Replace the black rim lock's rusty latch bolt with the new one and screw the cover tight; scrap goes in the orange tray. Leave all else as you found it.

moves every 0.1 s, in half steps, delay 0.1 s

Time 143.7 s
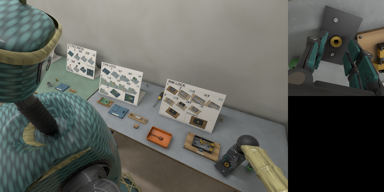C545 R618727331500600500447500585042e590622224

R499532502
R498536501
R498530499500502500500
R500516500
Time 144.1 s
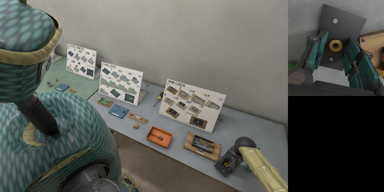C545 R618733331500600500447500585042e591624226

hold
R498498499
R498498499500500500474
hold
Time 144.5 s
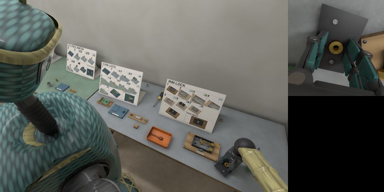C545 R618735331500600500448500585042e591625226

hold
hold
hold
hold
R500478500
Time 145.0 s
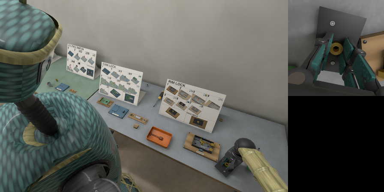C545 R618735331500600500448500585023e591625226

R498458501500500500490
R494446507500506500500
R487446515500514500500e499484496
R476454531500532500500e503494511
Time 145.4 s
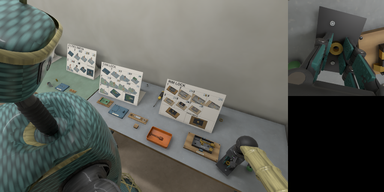C545 R617728331500600500449500586023e590622224

R461468549499548502500
R447482568499558502500
R437492579498564499500
R431496584498564499500
